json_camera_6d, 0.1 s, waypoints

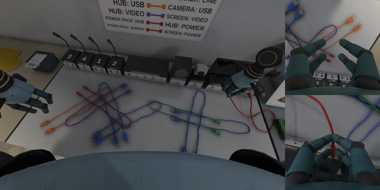R 418 -15 549, -1 50 87, -99 10 -7, 0, tips 18 -5 130, 19 5 131, -19 11 131, -19 -10 130. L -370 40 412, 0 50 87, -100 0 0, 27, tips 19 22 131, 19 -21 131, -19 -21 131, -19 21 131. Base. Head 0 60. Camera 569, 0 -50 -87
{"right": {"position": [0.418, -0.015, 0.549], "rotation": [0.120, 0.860, -0.496, -0.993, 0.101, -0.065], "gripper": 0.000, "thumb": [0.018, -0.005, 0.130], "index": [0.019, 0.005, 0.131], "middle": [-0.019, 0.011, 0.131], "ring": [-0.019, -0.010, 0.130]}, "left": {"position": [-0.370, 0.040, 0.412], "rotation": [0.000, 0.866, -0.499, -1.000, -0.002, -0.002], "gripper": 0.027, "thumb": [0.019, 0.022, 0.131], "index": [0.019, -0.021, 0.131], "middle": [-0.019, -0.021, 0.131], "ring": [-0.019, 0.021, 0.131]}, "base": [0.000, 0.000, 0.000], "head": [-0.001, 1.049]}

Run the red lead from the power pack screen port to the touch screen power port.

{"right": {"position": [0.448, -0.004, 0.589], "rotation": [-0.195, 0.849, -0.492, -0.981, -0.174, 0.090], "gripper": 0.000, "thumb": [0.018, 0.026, 0.107], "index": [0.019, -0.038, 0.089], "middle": [-0.019, -0.032, 0.094], "ring": [-0.019, 0.033, 0.093]}, "left": {"position": [-0.370, 0.040, 0.412], "rotation": [-0.003, 0.868, -0.496, -1.000, -0.002, 0.003], "gripper": 0.027, "thumb": [0.019, 0.022, 0.131], "index": [0.019, -0.022, 0.132], "middle": [-0.019, -0.022, 0.132], "ring": [-0.019, 0.022, 0.132]}, "base": [0.000, 0.000, 0.001], "head": [-0.001, 1.047]}
